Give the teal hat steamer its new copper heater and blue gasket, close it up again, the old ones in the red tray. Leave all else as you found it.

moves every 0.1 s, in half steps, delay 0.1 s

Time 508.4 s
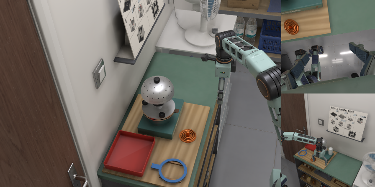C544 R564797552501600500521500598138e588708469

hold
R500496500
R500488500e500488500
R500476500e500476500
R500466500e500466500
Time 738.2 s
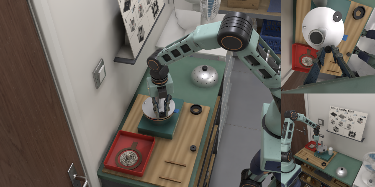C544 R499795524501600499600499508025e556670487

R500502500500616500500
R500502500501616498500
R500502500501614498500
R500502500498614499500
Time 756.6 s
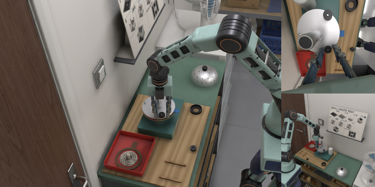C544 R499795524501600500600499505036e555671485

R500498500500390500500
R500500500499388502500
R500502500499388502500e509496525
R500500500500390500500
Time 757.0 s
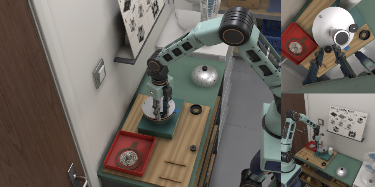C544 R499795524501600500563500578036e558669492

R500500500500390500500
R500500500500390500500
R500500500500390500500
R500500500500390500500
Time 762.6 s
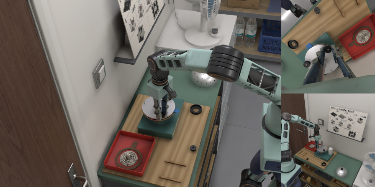C544 R498795525500600500434500425026e546682465

R501500498498502499510
hold
hold
hold
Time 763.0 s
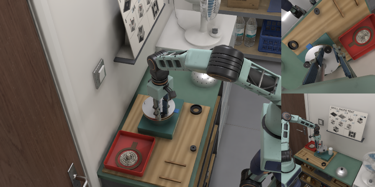C544 R499795524500600499434500425036e546682465

R500496503
R502482501500496500500
R504468498500484500500
R518472483502452501500
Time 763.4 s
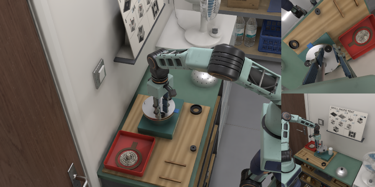C544 R499793524500600499435500424036e547681465

R535488471502420501500
R548504464500400500500
R551514463500390500500
R550522461502384501500
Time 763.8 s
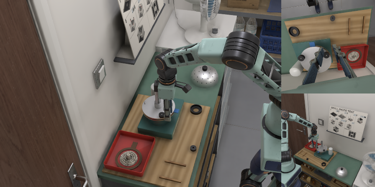C544 R507791518500600500492500400036e557672467

R550528461502386501500
R549532462501386498500
R547536465501386498500
R543540467500384500500
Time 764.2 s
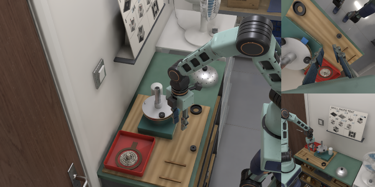C544 R518798510500600501572500431036e567665472

R542542469500386500500
R538548471503386500500
R532552474502388501500
R525554481500394500500
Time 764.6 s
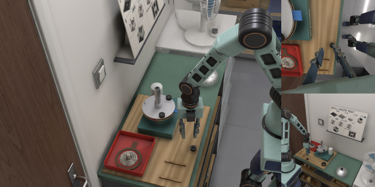C544 R526808503500600501599500511036e568663478

R516550489501408498500
R508538493501432498500
R504524495500456500500
R503512500500478500500
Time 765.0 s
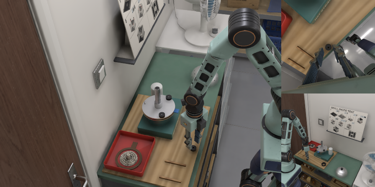C544 R529817500500600501575499566036e562666485

R500504500
hold
R500500500500500500500
R500502500
R500516500
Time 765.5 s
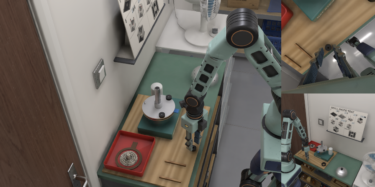C544 R530818500500600501571499571036e561667486

R501528498
R500528500
R502520501
R500512500499500502500
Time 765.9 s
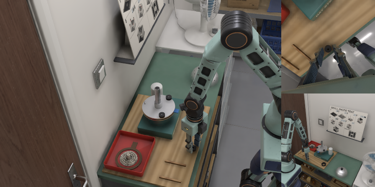C544 R530823500500600501571499571036e557670487

R500504500
hold
R500498500500500500464
hold
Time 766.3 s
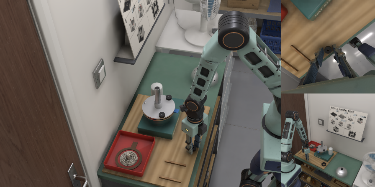C544 R530825500499600501571500571036e555671489

R500500500
hold
hold
hold
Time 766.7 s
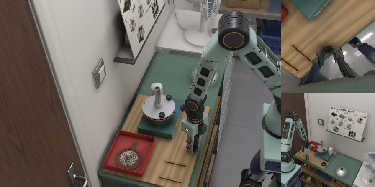C544 R530824500499600501571500570026e556671489

hold
hold
R491476498500498500500
R477452497
R450438499500496500500
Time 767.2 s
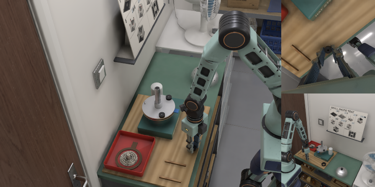C544 R529823500499600501570500571026e557669488

R423436501500492500500
R407438506501492498500
R405446512501492498500
R404450520500492500500
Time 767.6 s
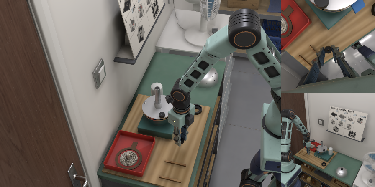C544 R514809501500600501567500574026e562666483

R407454529499492502500
R410456542499492502500
R413460554500492503500
R425466571502492501500
